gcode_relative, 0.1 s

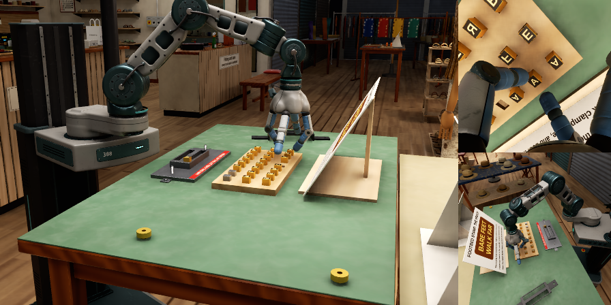R 550 342 57, 0 0 -100, 91 42 0, 27, tips 0 -23 157, 124 0 138, 0 23 157, -124 0 138. Base. Camera 1358 -717 400, -68 69 -27, 71 70 0

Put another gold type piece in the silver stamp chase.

G91 G1 X0.0 Y0.0 Z0.0 A0.0 B0.0 C0.0 S27.8
